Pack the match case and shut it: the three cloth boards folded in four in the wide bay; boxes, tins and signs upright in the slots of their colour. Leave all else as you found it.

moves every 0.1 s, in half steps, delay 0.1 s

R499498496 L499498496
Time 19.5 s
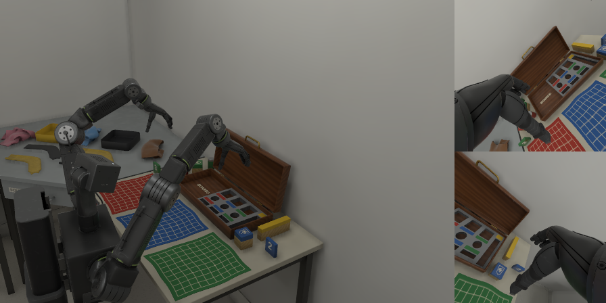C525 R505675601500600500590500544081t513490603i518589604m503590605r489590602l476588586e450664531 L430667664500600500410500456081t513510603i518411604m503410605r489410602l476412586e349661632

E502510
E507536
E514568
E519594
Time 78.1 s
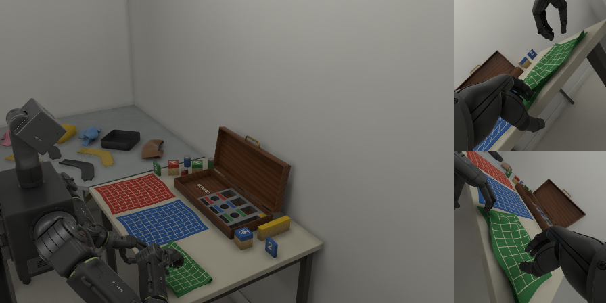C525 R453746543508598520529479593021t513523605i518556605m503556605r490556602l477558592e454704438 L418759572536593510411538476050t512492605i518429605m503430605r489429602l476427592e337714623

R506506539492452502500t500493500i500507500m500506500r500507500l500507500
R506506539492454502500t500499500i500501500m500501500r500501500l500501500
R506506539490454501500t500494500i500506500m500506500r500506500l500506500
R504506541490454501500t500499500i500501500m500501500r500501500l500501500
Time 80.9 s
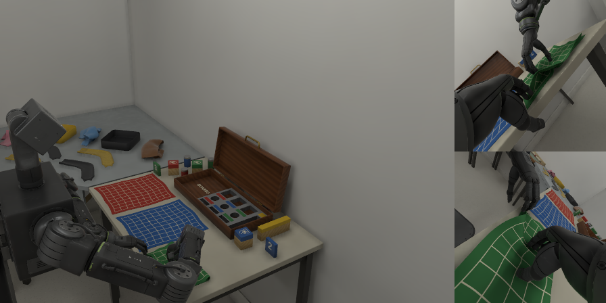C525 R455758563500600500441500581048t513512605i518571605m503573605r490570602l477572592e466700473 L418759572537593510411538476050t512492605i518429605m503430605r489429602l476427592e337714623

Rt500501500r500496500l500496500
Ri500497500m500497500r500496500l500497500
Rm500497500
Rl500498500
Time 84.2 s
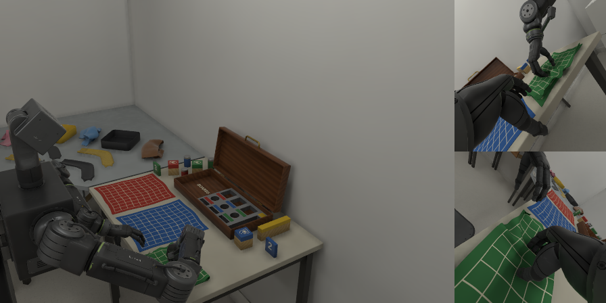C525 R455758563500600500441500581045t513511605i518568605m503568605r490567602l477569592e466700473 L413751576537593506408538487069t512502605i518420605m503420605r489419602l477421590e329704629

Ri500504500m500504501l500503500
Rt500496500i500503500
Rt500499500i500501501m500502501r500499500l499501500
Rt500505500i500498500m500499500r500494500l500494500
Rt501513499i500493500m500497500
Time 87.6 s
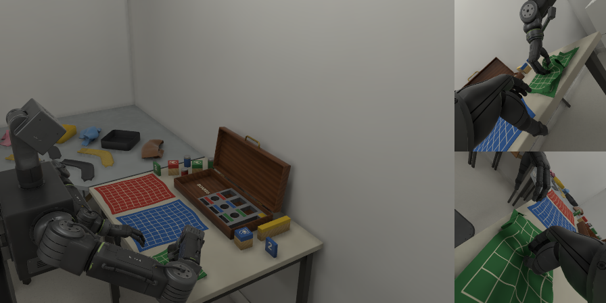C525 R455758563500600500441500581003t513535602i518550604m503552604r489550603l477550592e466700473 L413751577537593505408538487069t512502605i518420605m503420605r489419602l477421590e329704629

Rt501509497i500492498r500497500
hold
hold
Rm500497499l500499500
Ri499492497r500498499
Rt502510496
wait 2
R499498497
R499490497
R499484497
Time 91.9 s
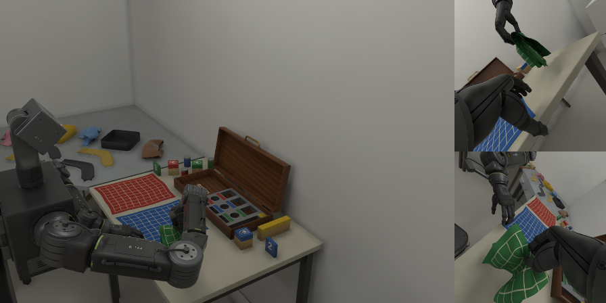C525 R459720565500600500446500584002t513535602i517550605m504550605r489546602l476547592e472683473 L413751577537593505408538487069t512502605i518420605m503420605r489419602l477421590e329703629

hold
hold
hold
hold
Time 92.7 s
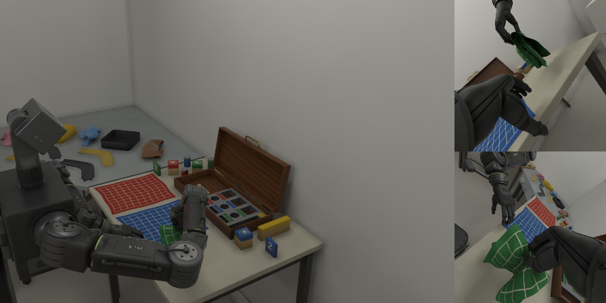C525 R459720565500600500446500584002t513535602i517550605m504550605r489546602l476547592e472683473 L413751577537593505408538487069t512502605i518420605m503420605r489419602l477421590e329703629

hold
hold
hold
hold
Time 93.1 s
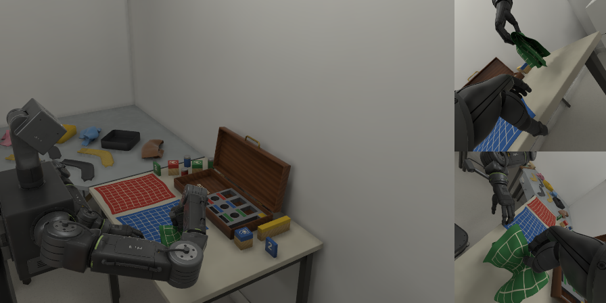C525 R459720565500600500446500584002t513535602i517550605m504550605r489546602l476547592e472683473 L413751577537593505408538487069t512502605i518420605m503420605r489419602l477421590e329703629

hold
hold
R491498499502512501500 L500490514501500503500
R484498502504526500500 L502482530500500504500t500501500
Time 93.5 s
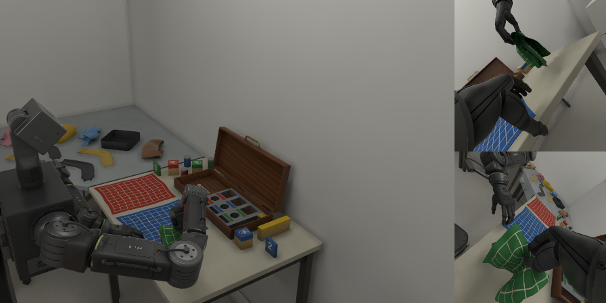C525 R459720565500600500446500584002t513535602i517550605m504550605r489546602l476547592e472683473 L413751577537593505408538487069t512502605i518420605m503420605r489419602l477421590e329703629

R479496503506536502500 L503474543498500506500t501500500
R476496504508538503500 L503472547498500506500t500499500m500501500r500501500
R476494504508540503500 L505470548500500507500t500495501i500503501m500502500
R475496505508540503500e500494488 L505472548500500507500t500499500i500501500m500501500l500499500
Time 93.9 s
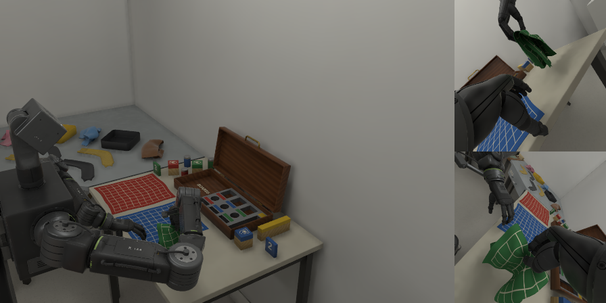C525 R456720566500600502460498592002t513535602i517550605m504550605r489546602l476547592e472683471 L414748582535594505407535486070t513502605i518420605m503420605r489419602l477421590e326698631

R475496505506540502500 L505472548500500507500t500497500i500503500m500501500
R476496504506540502500 L503472550498500506500t500491500i500506500m500502500
R476496504506540502500 L502470549498500506500t500501500i500501500m500501500
R475498503506540502500 L503470547498500506500t500503499i500498500r500501500
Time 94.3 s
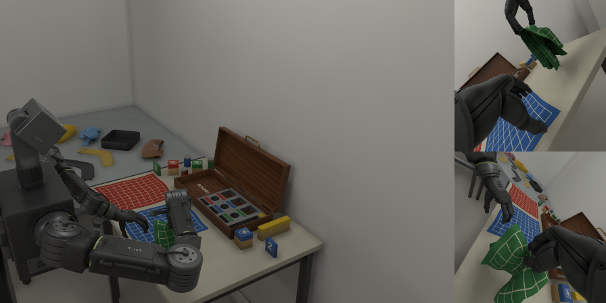C525 R452720567500600506482494598002t513535602i517550605m504550605r489546602l476547592e472682469 L415743591531595505406531486062t513497605i518424605m503421605r489420602l477420590e323690633

R475498503507540500500 L505470548500500507500m500499500
R475496505507540500500 L503472550500500507500t500502499l500501500
R471496508507542500500 L497470553500500507500
R465498510508542498500 L487470556t500499500i500501500m500501500r500501500
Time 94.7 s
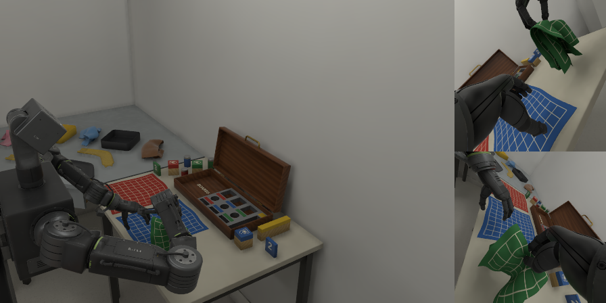C525 R448719568501600509505491599002t512535602i517549605m504550605r489546602l476547592e471684470 L415739599527596504405527486066t512500604i518422605m503422605r489421602l477420590e320684634

R461498513507542497500 L481468562500500504500
R460498514508542495500m500496498e496510554 L479468562500500504500r500501500l500500501
R460498514508542495500e498494563 L479468562500500504500r500501500
R460498514509542497500e499468571 L479468562500500504500t500499500i500501500m500501500r500501500l500501501
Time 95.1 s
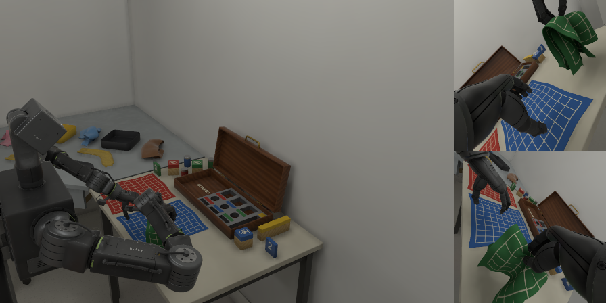C525 R443719570505599512528487595002t512535602i517549605m504550605r489546602l476547592e471688476 L413734609524597503404524487064t513499604i518423605m503422605r489422602l477421590e313677633

R457498515509542497500e503410588 L479468562500500504500
R457496515508542495500e497344608 L479468562500498504500t500498500i499500500r500501500e477480492
R458498513508542495500e472298625 L479468562500498504500t500499500i500501500m500501500e470480488
R464498512508544495500e437290633 L478468564500500504500t500498500r500501500l500501500
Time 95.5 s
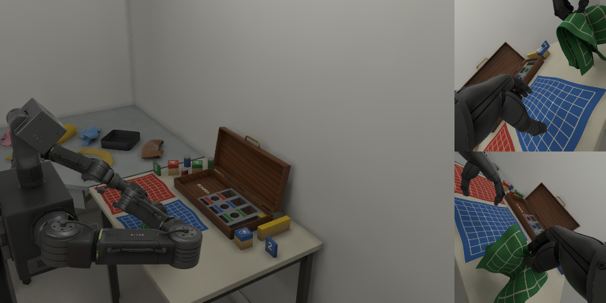C525 R436719573510598516550481585002t512535602i517549605m504550605r489546602l476547592e471676490 L410729619521598503403521486063t513498604i518423605m503423605r489423602l477422590e307672631

R467498510507546497500e409312629 L478466564500500504500t500499500m500501500r500501500
R470496509505544496500e393348617 L478468560500500504500
R481496504505532496500e415402580 L486476541l500501500
Ll500501501
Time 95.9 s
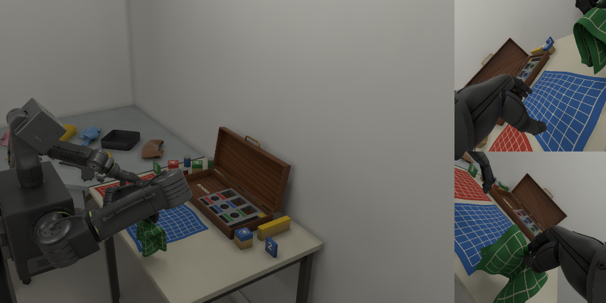C525 R429719576517597516570477568002t512535602i517549605m504550605r489546602l476547592e455641515 L405724631518598502403518486061t513497604i518424605m503424605r489424602l477423591e302669628

R497498498
hold
Ll500499500
hold
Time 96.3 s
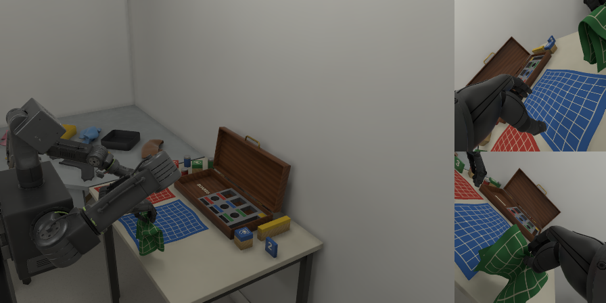C525 R429719576518597517573475564002t512535602i517549605m504550605r489546602l476547592e453639516 L405723633517598502403518486060t513497604i518424605m503424605r489424602l477424591e301669628

hold
hold
R499498494 L499498494
hold
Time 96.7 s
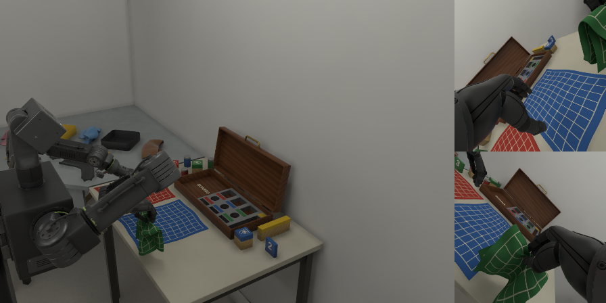C525 R428719576518597516573475564002t512535602i517549605m504550605r489546602l476547592e453639516 L405723633517598502403518486060t513497604i518424605m503424605r489424602l477423591e301669628

hold
hold
hold
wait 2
B501502500
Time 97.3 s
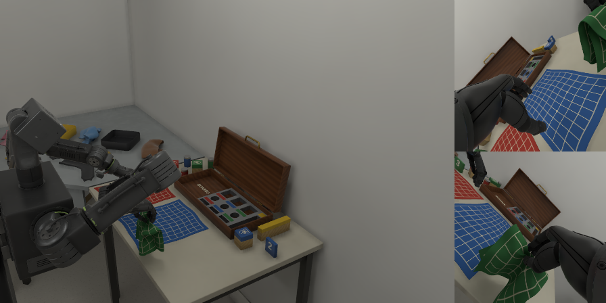C525 R428719576518597516573475564002t512535602i517549605m504550605r489546602l476547592e453639516 L405723633517598502403518486060t513497604i518424605m503424605r489424602l477423591e301669628

B505507500
B511514500
B517522500
B523530499
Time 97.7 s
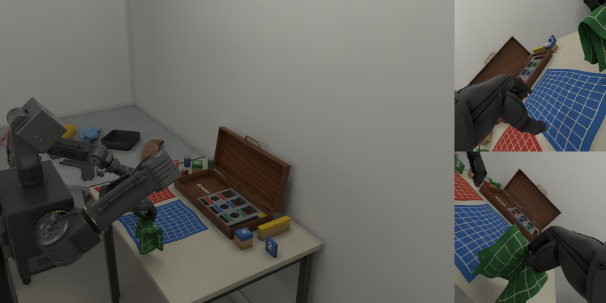C525 R429719579518597517573475564002t512535602i517549605m504550605r489546602l476547592e453639520 L405722636518598503403518486060t513497604i518424605m503424605r489424602l477423591e302669632

R500500504 B528536499
B532541500
B535546500
B538550499
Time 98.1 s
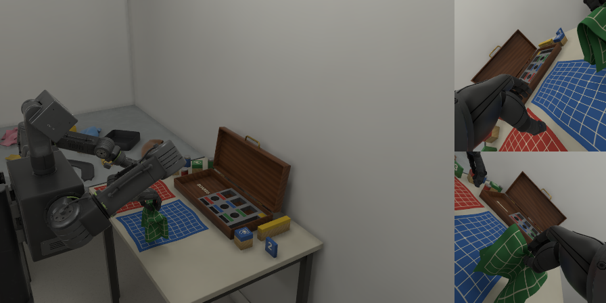C525 R431719599518597516573475564002t512535602i517549605m504550605r489546602l476547592e455639539 L407723655517598502403518486060t513497604i518424605m503424605r489424602l477423591e303669651

B541553499
B542555499
B542555499
B542554499
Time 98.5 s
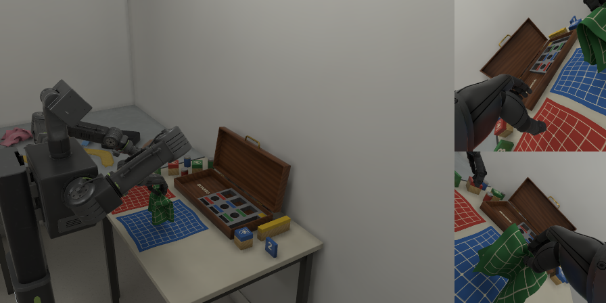C525 R433719627518597516573475564002t512535602i517549605m504550605r489546602l476547592e457639567 L409723684517598502403518486060t513497604i518424605m503424605r489424602l477423591e306669679

B541553500
B538550500
B535546499
B532541499
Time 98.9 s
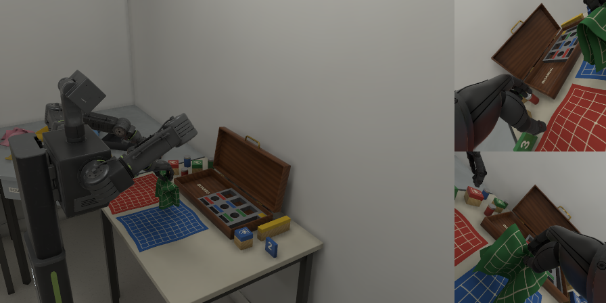C525 R436719659518597516573476564002t512535602i517549605m504550605r489546602l476547592e460639601 L412723716517598502402518486060t513497604i518424605m503424605r489424602l477423591e309669714

B527535500
B522529500
R499498494500500500500 B517522499
B511514499
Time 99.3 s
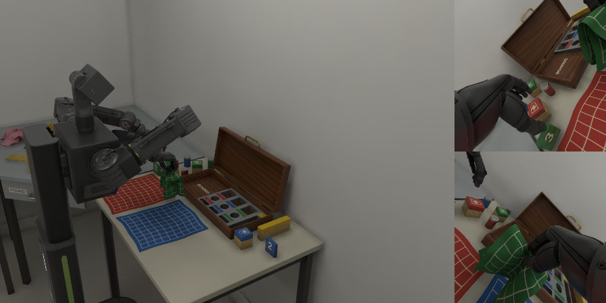C525 R437719675518597516573476563002t512535602i517549605m504550605r489546602l476547592e461639615 L414723732517598502402518487060t513497604i518424605m503424605r489424602l477423591e310669728

R499498494 B505506500
hold
hold
hold
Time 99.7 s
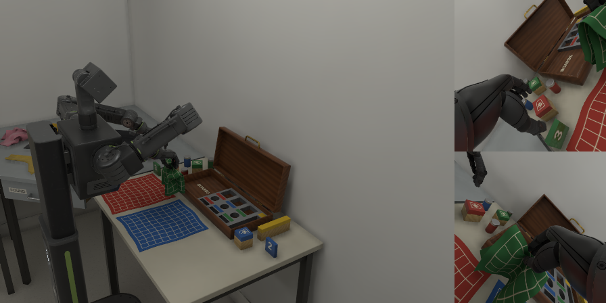C525 R438719680518597516573476563002t512535602i517549605m504550605r489546602l476547592e462639619 L415723737517598502402518487060t513497604i518424605m503424605r489424602l477423591e311669733

hold
hold
hold
hold
